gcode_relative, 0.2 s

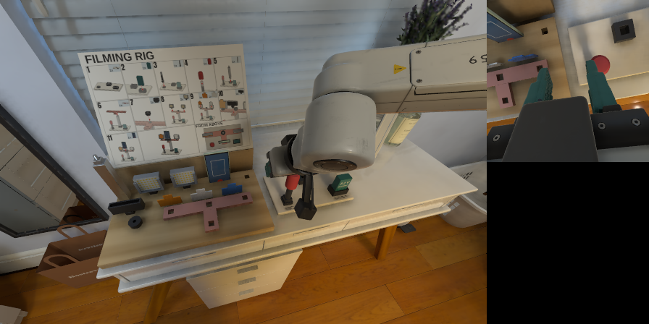R 831 134 936, 55 14 -83, 24 -97 0, 46. Base. Head 4 44. Camera 524 200 1254, 71 5 -70, 7 -100 0

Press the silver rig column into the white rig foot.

G91 G1 X-6.2 Y44.1 Z3.7 A0.1 B-0.2 C0.3 S45.9
